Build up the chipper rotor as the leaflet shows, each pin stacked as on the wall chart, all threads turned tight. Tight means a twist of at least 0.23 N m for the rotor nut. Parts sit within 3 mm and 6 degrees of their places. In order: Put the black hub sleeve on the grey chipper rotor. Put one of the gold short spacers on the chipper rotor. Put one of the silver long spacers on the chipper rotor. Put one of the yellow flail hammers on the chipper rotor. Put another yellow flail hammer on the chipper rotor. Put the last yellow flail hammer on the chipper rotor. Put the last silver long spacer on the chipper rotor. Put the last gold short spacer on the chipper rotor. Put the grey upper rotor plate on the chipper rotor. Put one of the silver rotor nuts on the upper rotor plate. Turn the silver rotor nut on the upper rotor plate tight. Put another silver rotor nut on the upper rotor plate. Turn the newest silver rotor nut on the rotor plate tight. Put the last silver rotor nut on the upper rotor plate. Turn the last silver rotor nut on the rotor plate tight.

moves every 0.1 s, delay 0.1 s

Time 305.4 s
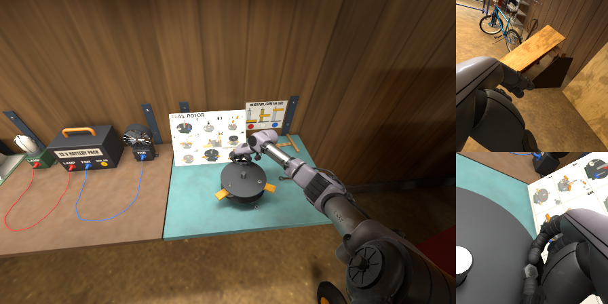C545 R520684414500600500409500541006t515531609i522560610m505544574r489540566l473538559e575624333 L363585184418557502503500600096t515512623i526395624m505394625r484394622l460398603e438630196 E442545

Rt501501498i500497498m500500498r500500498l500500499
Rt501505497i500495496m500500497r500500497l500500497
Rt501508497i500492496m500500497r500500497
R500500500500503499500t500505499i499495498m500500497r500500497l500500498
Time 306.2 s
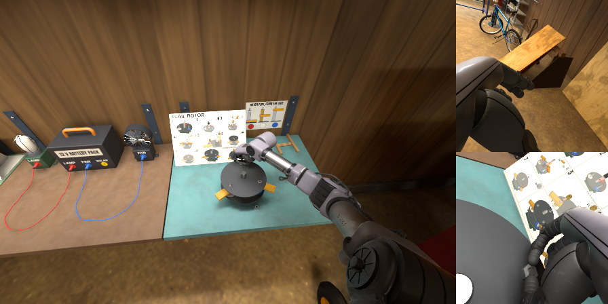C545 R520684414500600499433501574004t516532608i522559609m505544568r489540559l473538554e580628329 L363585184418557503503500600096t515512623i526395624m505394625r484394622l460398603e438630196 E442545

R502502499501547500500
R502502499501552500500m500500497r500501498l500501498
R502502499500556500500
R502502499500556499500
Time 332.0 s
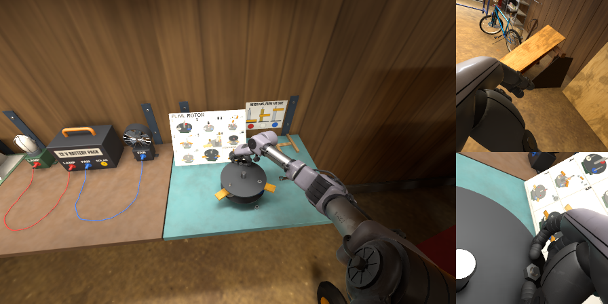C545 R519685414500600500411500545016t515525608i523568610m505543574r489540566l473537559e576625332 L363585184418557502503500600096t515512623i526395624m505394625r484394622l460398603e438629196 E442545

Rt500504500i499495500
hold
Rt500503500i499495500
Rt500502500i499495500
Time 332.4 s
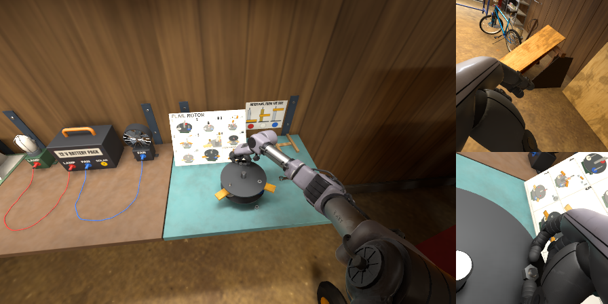C545 R519685414500600499411500545010t515528608i522564610m505543574r489540566l473537559e575624333 L363585184418557502503500600096t515512623i526395624m505394625r484394622l460398603e438629196 E442545

Rt500502500i500495500
Rt500497500i500495500
Ri500495500
Rt501504498i500496497r500500499
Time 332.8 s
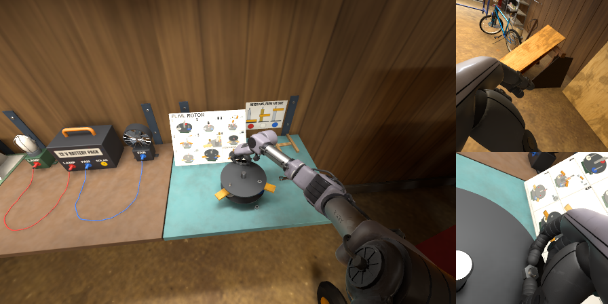C545 R519685414500600500411500545008t515528609i522558610m505543574r489540566l473537559e575624333 L363585184418557502503500600096t515512623i526395624m505394625r484394622l460398603e438629196 E442545

Rt501513495i499490493m500500497r500500497l500501498
Rt502520492i499485489l500500497
R500500500t502519492i499484489m500500497r500500497
Rt503520491i499482488m500500497r500500497l500500498
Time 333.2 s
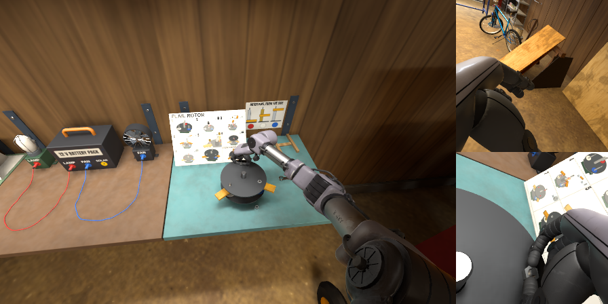C545 R519685414500600499411500545005t515530608i522557609m505543571r489540563l473538557e575625333 L363585184418557502503500600096t515512623i526395624m505394625r484394622l460398603e438629196 E442545

Rm500500497r500500497l500500498
R500500500500499500500m500500497r500500497l500500498
Rm500500497r500501497l500500498
hold
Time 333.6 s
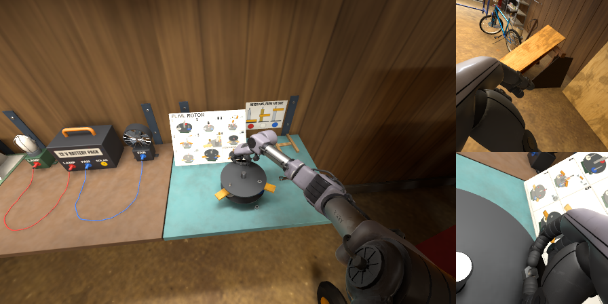C545 R519684414500600500411500545005t516531608i522557610m505543568r489540560l473538555e575624333 L363585184418557502503500600096t515512623i526395624m505394625r484394622l460398603e438629196 E442545

R500501500500501500500m500500497r500501498l500501498
R500501501500507500500
R501501501500513500500
R501501501500516500500t503520490m500501498r500501499l500501499
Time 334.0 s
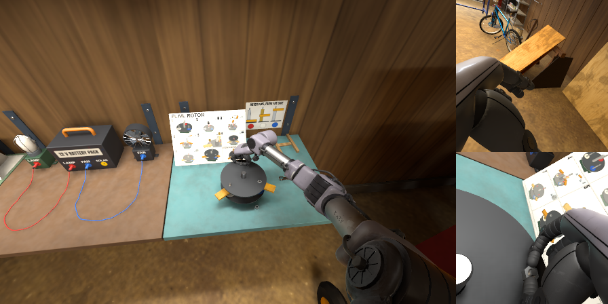C545 R519685414500600499414500551005t515531608i522556610m505543564r488541557l473538552e577625332 L363585184418557502503500600096t515512623i526395624m505394625r484394622l460398603e438629196 E442545

R501501501500516500500
R501501501501517500500
R502501502501517500500t506520490m500501500r500501499l500501499
R502501502500518500500
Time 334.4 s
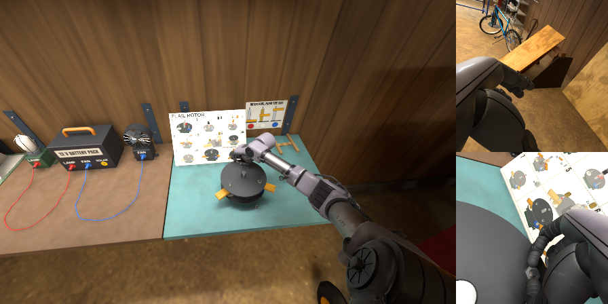C545 R519684414500600500429500570005t511531608i522557610m505544563r488542556l472539552e579628329 L363585184418557502503500600096t515512623i526395624m505394625r484394622l460398603e438629196 E442545

R502501502500518499500
R502501502500518499500
R503501502500518500500t510520490
R503501502500518500500
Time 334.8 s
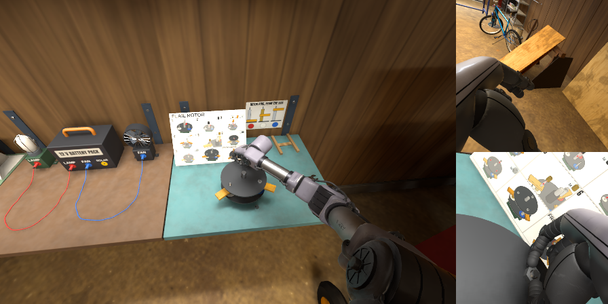C545 R519684414500600499448501586005t508531608i522556610m505545563r488543556l472540551e578632326 L363584184418557502503500600096t515512623i526395624m505394625r484394622l460398603e438629196 E442545

R503501502500517499500
R503501502500514499500t513520489
R503501502501510500500
R503501501501507500500
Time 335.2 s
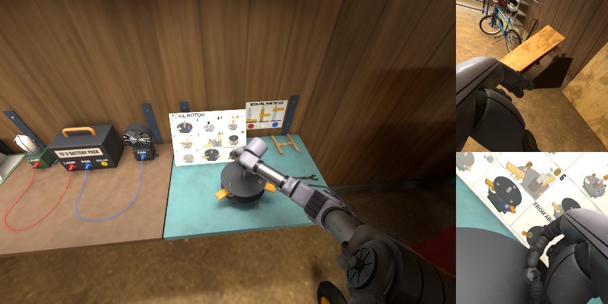C545 R519684414500600499467501594005t508531608i522556610m505545563r488543556l472540551e575634325 L363584184418557502503500600096t515512623i526395624m505394625r484394622l460398603e438629196 E442545

R503501501500506500500
R503501501500507499500
R503501501500507499500t515521488
R503501501500507500500
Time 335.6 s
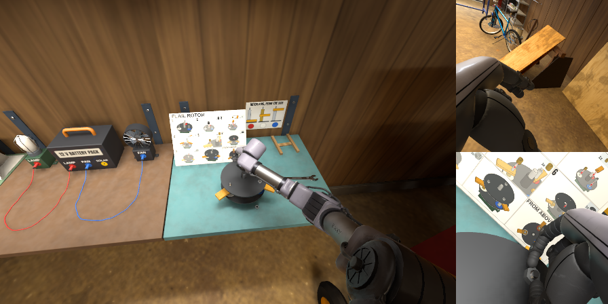C545 R519684414500600500475500597005t508531608i522556610m505545563r488543556l472540551e574635324 L363584184418557502503500600096t515512623i526395624m505394625r484394622l460398603e438629196 E442545

R504501501500507500500
R503501501500507500500
R503501501500507500500
R503501501500507499500
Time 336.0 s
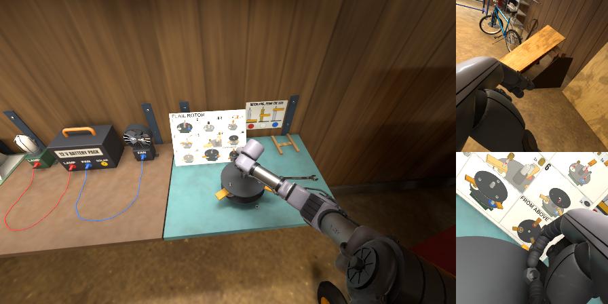C545 R519684414500600500483500599005t508531609i522557610m505545563r488543556l472540551e572636323 L363584184418557502503500600096t515512623i526395624m505394625r484394622l460398603e438629196 E442545

R503502501500507499500t516521487i499482487
R503502500500508500500
R503502500500508500500
R503502500500507500500
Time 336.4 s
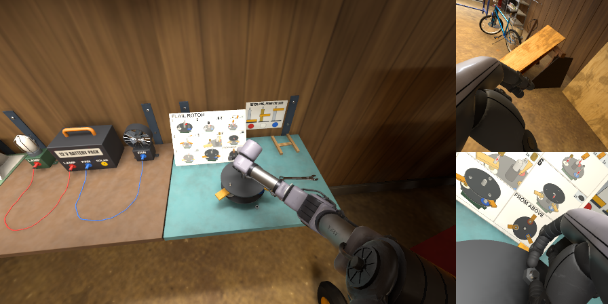C545 R519684414500600500492500600005t508531609i522557610m505545563r488543556l472540551e570637323 L363585184418557502503500600096t515512623i526395624m505394625r484394622l460398603e438629196 E442545

R503502500499507500500
R503502500499507499500
R503502500500508499500
R503502500500508500500
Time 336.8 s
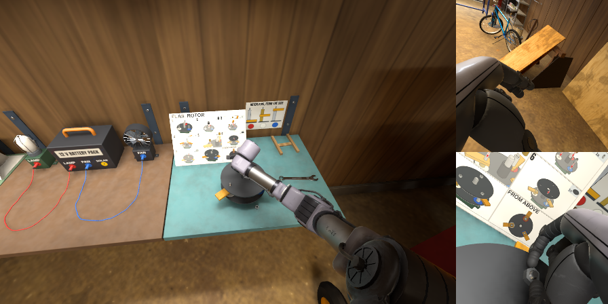C545 R520684414500600500499500600005t507531609i522557610m505545563r488543556l472540551e568638323 L363585184418557502503500600096t515512623i526395624m505394625r484394622l460398603e438629196 E442545

R503502499500508500500
R501500500500498500500
hold
hold
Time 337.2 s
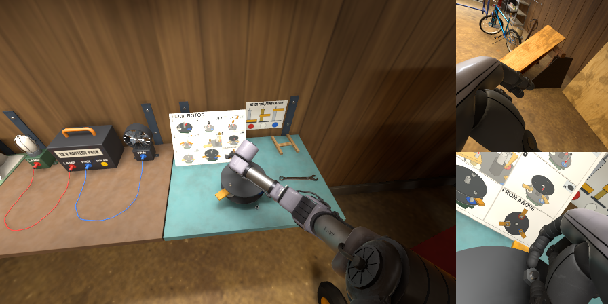C545 R519684414500600500500500600005t507531609i522557610m505545563r488543556l472540551e568638323 L363585184418557502503500600096t515512623i526395624m505394625r484394622l460398603e438629196 E442545

hold
hold
Rt508512495i499490494
Rt500499500i500499500
Ri500501500
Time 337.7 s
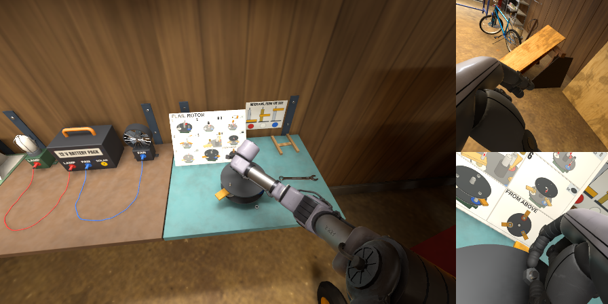C545 R519684414500600500500500600005t507531609i522557610m505545563r488543556l472540551e568638323 L363585184418557502503500600096t515512623i526395624m505394625r484394622l460398603e438629196 E442545

hold
Rt500499500i500502500
Rt500498500i500502500
Rt501494500i501506500m500500501
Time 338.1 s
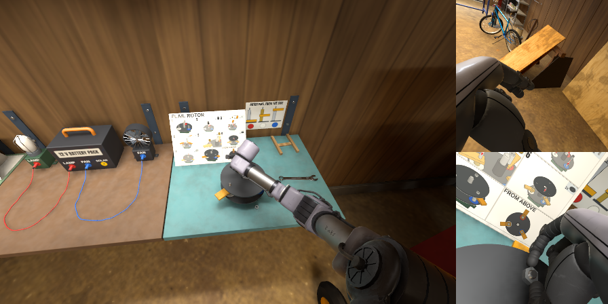C545 R520684415500600500501500600007t507530609i522559610m505545563r488543556l472540551e568638323 L363585184418557502503500600096t515512623i526395624m505394625r484394622l460398603e438629196 E442545

Rt505493500i501508500m500499505r500498505l500499504
Rt506495500i501508500m500498507r500499505
Rt505499500m500499508r500499505l500499504
Rt503501500m500500506r500499505l500499504
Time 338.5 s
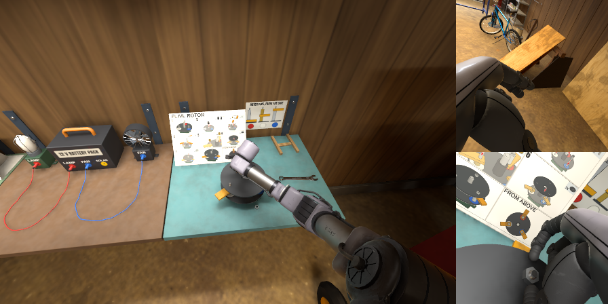C545 R520684415500600500501500600017t513523609i523568610m505543570r488542561l473539555e568638323 L363585184418557502503500600096t515512623i526395624m505394625r484394622l460398603e438629196 E442545

Rt502501500r500499505l500499504
Rm500500502r500499504l500499503
hold
hold
R500492500t501500500
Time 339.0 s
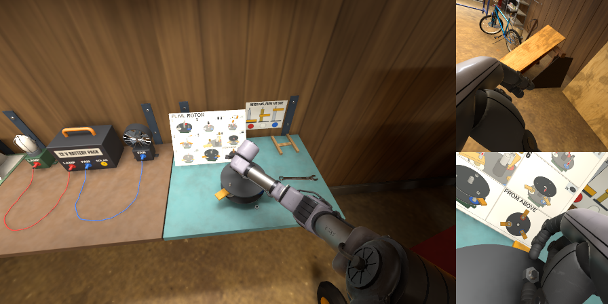C545 R520684414500600500501500600017t515524609i523568610m505544574r489540566l473538559e568638323 L363585184418557502503500600096t515512623i526395624m505394625r484394622l460398603e438629196 E442545

R500485500
R500482500
R500484500
R500490500
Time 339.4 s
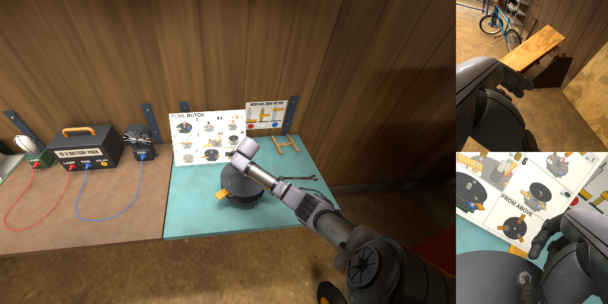C545 R520678414500600500501500600017t516524609i523568610m505543574r489540566l473538559e570636324 L363585184418557503503500600096t515512623i526395624m505394625r484394622l460398603e438629196 E442545

hold
hold
hold
R503488495501503501500
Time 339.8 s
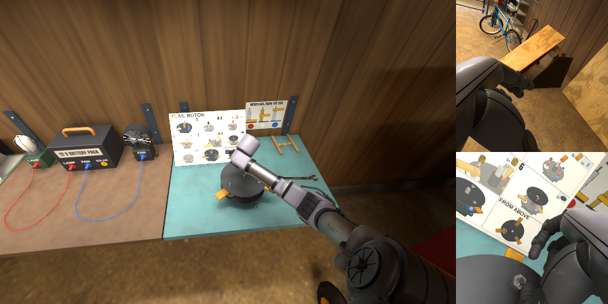C545 R520677414500600500501500600017t516524609i523568610m505543574r489540566l473538559e570635325 L363585184418557502503500600096t515512623i526395624m505394625r484394622l460398603e438629196 E442545

R507477486501508503500
R516482470502517507500
R523494454504526510500
R528503444504531512500
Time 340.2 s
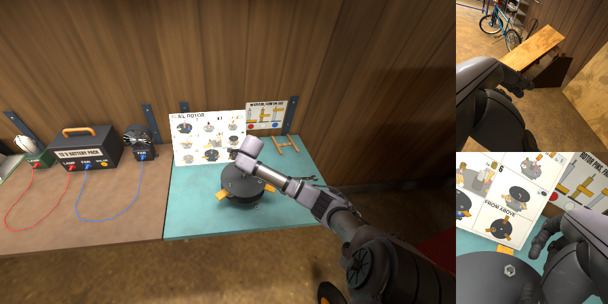C545 R525670403491599506524497597017t516524609i523568610m505544574r489540566l473538559e587632323 L363585184418557503503500600096t515512623i526395624m505394625r484394622l460398603e438629196 E442545

R528505442504533514500
R527505443505533514500
R527506442504533513500
R527507442504533513500
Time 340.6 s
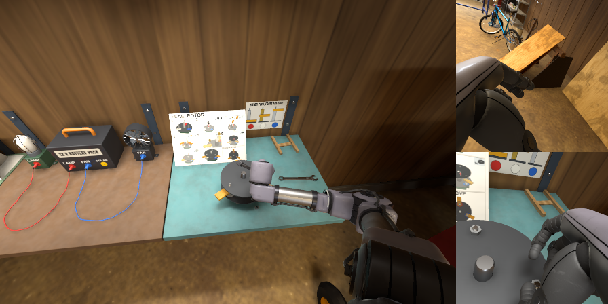C545 R536672379478595521567499575017t516524609i523568610m505544574r489540566l473538559e605625316 L363585184418557503503500600096t515512623i526395624m505394625r484394622l460398603e438629196 E442545

R526510446504532513500
R522525455503528512500
R515541469502522509500
R505550485501515505500
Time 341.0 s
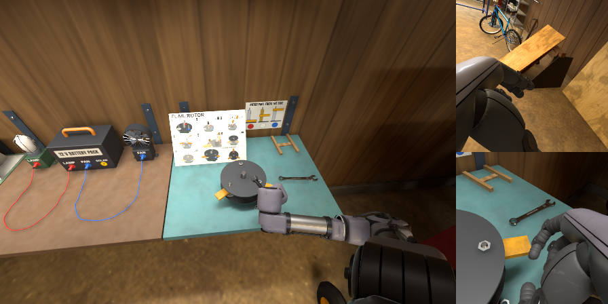C545 R545681362473589536590510543017t516524609i523568610m505544574r489540566l473538559e608638297 L363585184418557503503500600096t515512623i526395624m505394625r484394622l460398603e438629196 E442545

R497551500501507502500
R492546511
R491540514
R490533514
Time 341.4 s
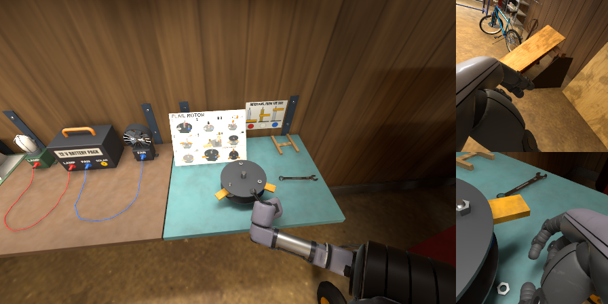C545 R543701364474589538592511537017t516524609i523568610m505544574r489540566l473538559e595650286 L363585184418557502503500600096t515512623i526395624m505394625r484394622l460398603e438629196 E442545

R492527512
R496515507
R499505503
hold
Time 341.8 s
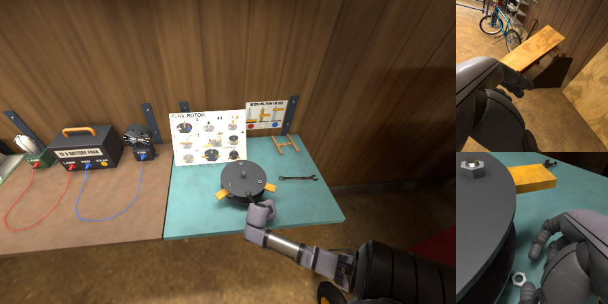C545 R540709368474589539592511537017t516524609i523568610m505544574r489540566l473538559e589653285 L363585184418557502503500600096t515512623i526395624m505394625r484394622l460398603e438629196 E442545

R500500500
R500501500
R498507503
R496513506
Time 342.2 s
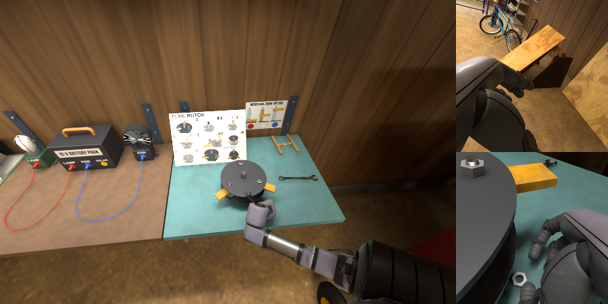C545 R540710368474589539592511537017t516524609i523568610m505544574r489540566l473538559e588653285 L363585184418557502503500600096t515512623i526395624m505394625r484394622l460398603e438629196 E442545

R495515507
R496513506
R498508503
R499503501
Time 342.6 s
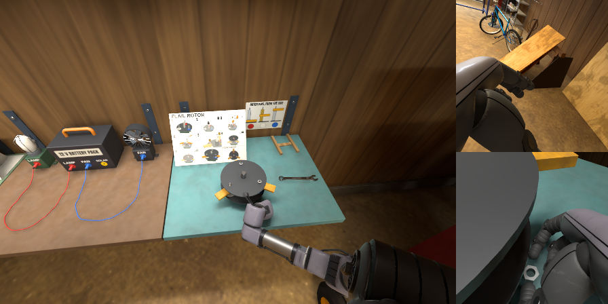C545 R538715370474589539592511537017t516524609i523568610m505544574r489540566l473538559e584655286 L363585184418557502503500600096t515512623i526395624m505394625r484394622l460398603e438629196 E442545

hold
Rt500502500i500498500
Rt500505500i500495500
Ri500495500
Ri500495500
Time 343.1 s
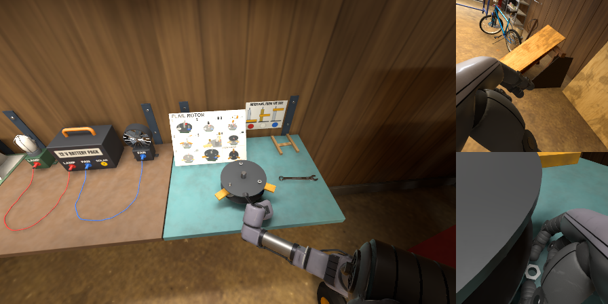C545 R538715371474588539592511537011t516528609i522564610m505544574r489540566l473538559e584655286 L363585184418557502503500600096t515512623i526395624m505394625r484394622l460398603e438629196 E442545

Rt500502500i500495500
Ri500495500
Rt500502500i500495500
Rt500499499i500499499
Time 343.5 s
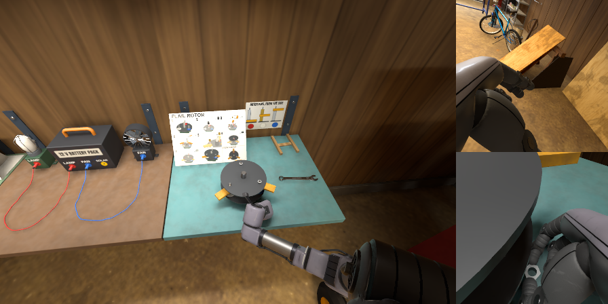C545 R538715370474588539592511537006t516530609i522559610m505544574r489540566l473538559e584655286 L363585184418557502503500600096t515512623i526395624m505394625r484394622l460398603e438629196 E442545

Rt500503498i500497498m500500499r500500499
Rt501506497i500494496m500500497r500500497l500500498
Rt501508497i499493496
Rm500500497r500500497l500500497
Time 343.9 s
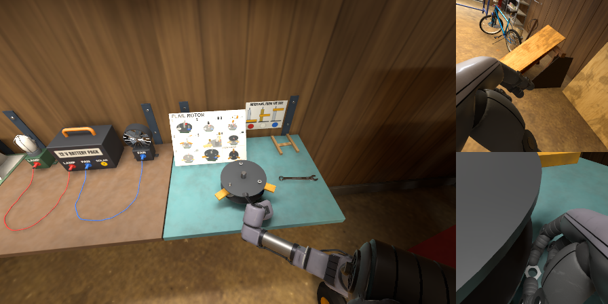C545 R538715370474588539592511537005t515531607i522558609m505544572r489540564l473538558e584655286 L363585184418557502503500600096t515512623i526395624m505394625r484394622l460398603e438629196 E442545

Rt501508497i499492496m500500497r500500497
Rt501508498m500500497l500500498
Rm500500497r500500497l500500498
R501499499m500500497l500500498
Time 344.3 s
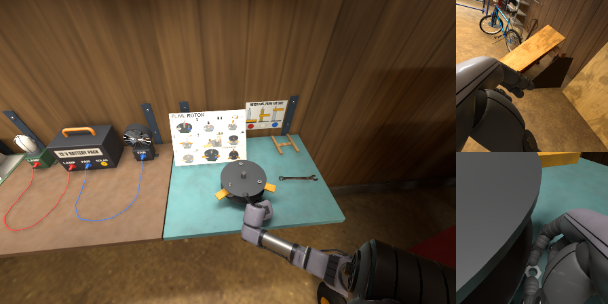C545 R538715370474588539592511537005t515531608i522558610m505544568r489540560l473538555e584655286 L363585184418557502503500600096t515512623i526395624m505394625r484394622l460398603e438629196 E442545

R506492492i499491495m500500497r500501497l500501498
R511483485
R514475482500501500500t502508497m500500497r500501498l500501498
R513468483
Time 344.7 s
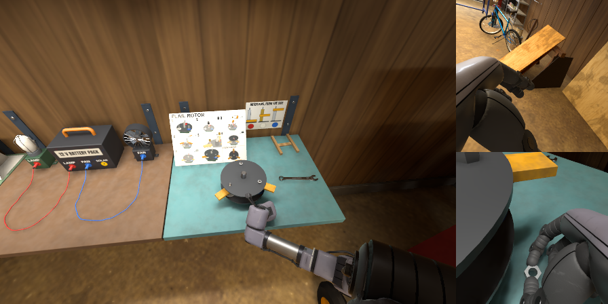C545 R542709365474588539592511537005t515531608i522558610m505544564r488541557l473539553e591652284 L363585184418557503503500600096t515512623i526395624m505394625r484394622l460398603e438629196 E442545

R507457489
R503448496m500501499r500501499l500501499
R500445501
R499444503498498500500
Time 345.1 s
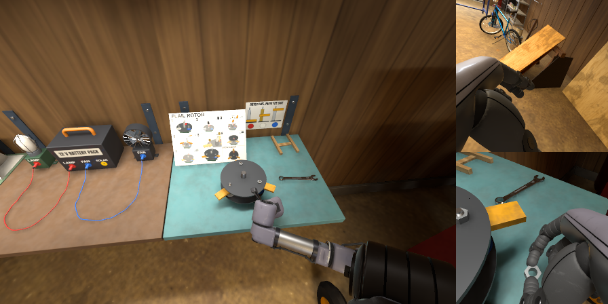C545 R544688362474588539592511537005t515531608i522557610m505544563r488542556l472540551e602644291 L363585184418557503503500600096t515512623i526395624m505394625r484394622l460398603e438629196 E442545

R494456506492490497500
R489469510485480493500
R484480512479473491500
R481486514474469490500
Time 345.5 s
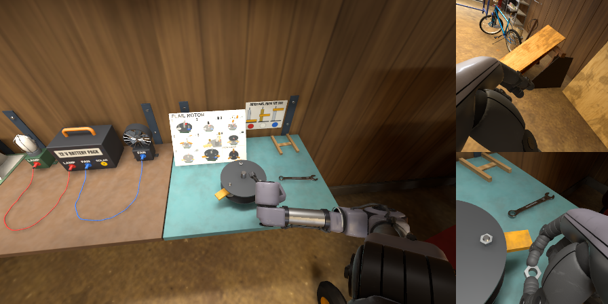C545 R540674365474595515581513557005t515531608i522557610m505545562r488542556l472540551e610619317 L363585184418557502503500600096t515512623i526395624m505394625r484394622l460398603e438629196 E442545

R480491515473467490500
R478493515474465492500
R477494513476463495500
R477494513478461498500
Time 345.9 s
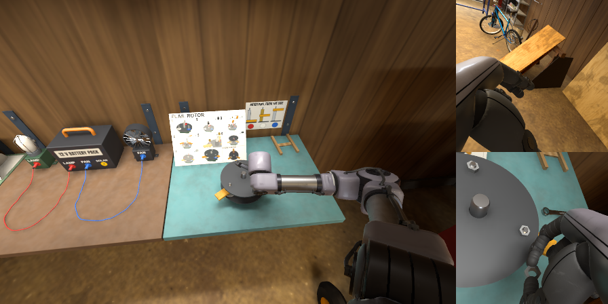C545 R532671369491595469548531582005t515531608i522557610m505545562r488542556l472540551e601615328 L363585184418557502503500600096t515512623i526395624m505394625r484394622l460398603e438629196 E442545

R478495513479460502500
R478495512480460506500
R479495511483460509500
R479495511485459512500
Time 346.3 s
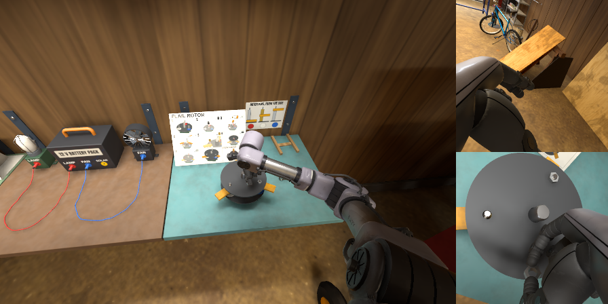C545 R524668373511582443495557582005t515531608i522557610m505545562r488542556l472540551e585625329 L363585184418557502503500600096t515512623i526395624m505394625r484394622l460398603e438629196 E442545

R479494510488459515500
R480493509491460518500
R481494508495462520500
R482494508497463524500
